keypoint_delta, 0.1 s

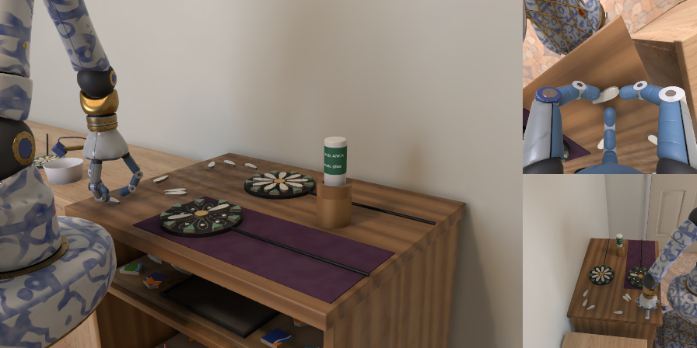R -331 382 1042, 0 100 -1, 21 1 98, 31, tips 0 -24 133, 21 12 133, -20 12 132. Base. Camera 391, -1 31 95, 100 3 0

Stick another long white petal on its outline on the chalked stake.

R499500499499501497499501506t500500500i500500500m500500500 B500500500
